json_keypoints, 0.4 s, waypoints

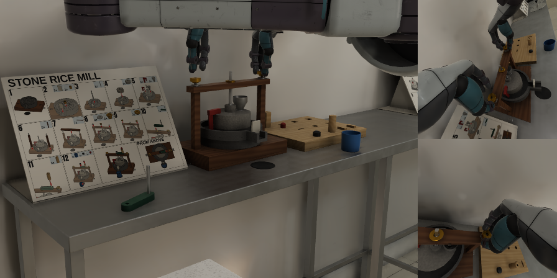R 739 -127 246, 6 3 -100, 91 -40 4, 21, tips 21 36 153, 33 76 155, 9 77 154. L 734 124 275, 1 0 -100, -63 78 -1, 36, tips 21 -30 153, 33 -86 155, 9 -87 155. Base. Camera -373 957 419, 76 -60 -25, -62 -78 0
{"right": {"points": [732.5, -130.8, 365.3, 720.6, -119.1, 244.7, 757.7, -135.5, 246.3], "thumb": [20.6, 35.7, 153.0], "index": [33.4, 75.9, 154.7], "middle": [9.1, 77.4, 154.4]}, "left": {"points": [732.5, 124.2, 395.4, 716.5, 146.5, 275.3, 751.7, 102.5, 275.6], "thumb": [21.2, -29.8, 153.0], "index": [33.3, -86.4, 155.1], "middle": [8.9, -86.6, 154.6]}, "base": [0.0, 0.0, 0.000]}

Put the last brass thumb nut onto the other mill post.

{"right": {"points": [733.2, -125.7, 363.1, 731.0, -117.1, 242.7, 747.9, -137.8, 243.9], "thumb": [23.0, 48.4, 150.1], "index": [32.2, 69.1, 152.7], "middle": [8.7, 73.2, 152.8]}, "left": {"points": [733.1, 124.2, 395.2, 717.0, 146.4, 275.1, 752.2, 102.4, 275.4], "thumb": [21.4, -29.3, 152.8], "index": [32.8, -85.3, 153.7], "middle": [8.9, -85.3, 153.7]}, "base": [0.1, 0.5, -0.001]}
